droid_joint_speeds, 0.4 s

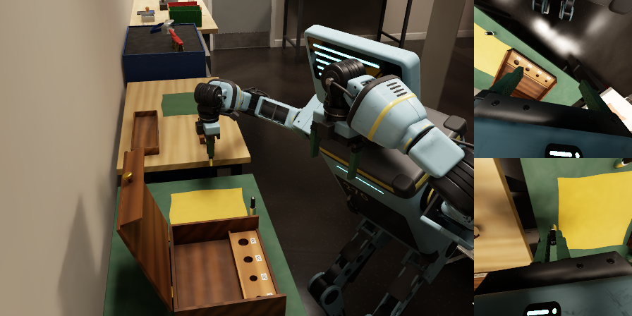R joints 80 85 -21 115 -82 114 -131, 386 -469 147, 0 0 -100, 32 95 0, 13. L joints 164 20 -77 95 132 -109 87, 362 54 355, 0 0 -100, 0 100 0, 110. Torso joints 298. Base. Camera 1023 631 871, -48 -71 -51, -83 56 0

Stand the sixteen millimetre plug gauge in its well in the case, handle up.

[1.16, -0.27, -1.10, 0.07, 0.07, 0.04, 0.28, 1.00, 0.00, 0.00, 0.00, 0.00, 0.00, 0.00, 0.00, 0.00, 0.000, 0.000, 0.000, 0.000]
